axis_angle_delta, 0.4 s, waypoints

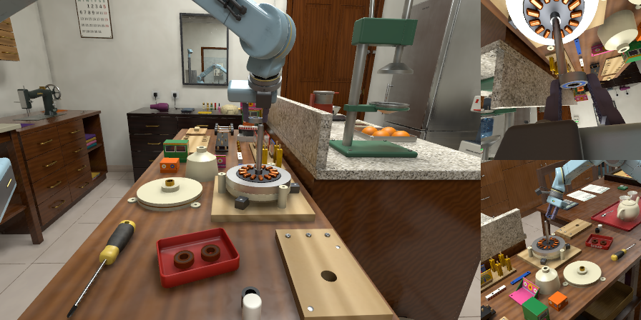R 701 -101 227, 33 43 -84, -78 62 1, 33. Base. Camera 323 -576 312, 53 79 -31, 84 -55 2

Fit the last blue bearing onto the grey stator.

position: 2.1 0.7 -0.2; gripper: 0.0
base: 0.0 0.0 0.0
